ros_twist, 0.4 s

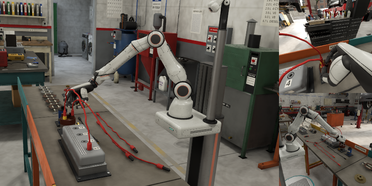R 705 -200 1037, 33 52 -79, 85 -53 0, 8, tips 25 45 154, 25 86 157, 9 64 91, -14 61 81, -31 58 73. Base. Camera 1099 1468 1622, -43 -86 -26, -90 43 6

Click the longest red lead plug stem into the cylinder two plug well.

twist: {linear: {x: -0.158, y: 0.070, z: 0.014}, angular: {x: -0.03, y: 0.20, z: -0.86}}
gripper: {position: 0.017}
thumb: {thumb_x: -0.003, thumb_y: -0.002, thumb_z: 0.001}
index: {index_x: -0.003, index_y: 0.004, index_z: -0.001}
middle: {middle_x: 0.000, middle_y: 0.000, middle_z: 0.022}
ring: {ring_x: 0.000, ring_y: -0.004, ring_z: 0.020}
little: {little_x: 0.002, little_y: -0.002, little_z: 0.015}
cmd_vel: {linear: {x: 0.000, y: 0.000}, angular: {z: 0.000}}
